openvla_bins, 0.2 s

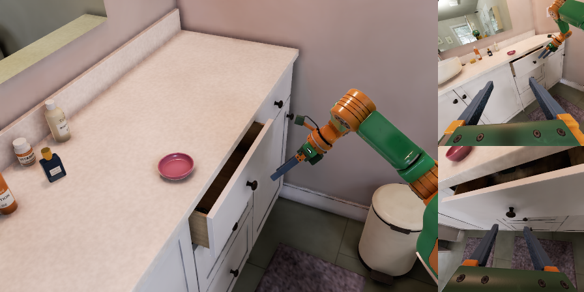R 173 79 1148, -67 59 45, 39 -23 89, 56. L 260 297 597, -59 -32 74, 81 -25 53, 80. Camera 918, -4 -76 -64

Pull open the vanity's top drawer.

120 133 134 125 131 132 179 128 128 128 128 128 128 255
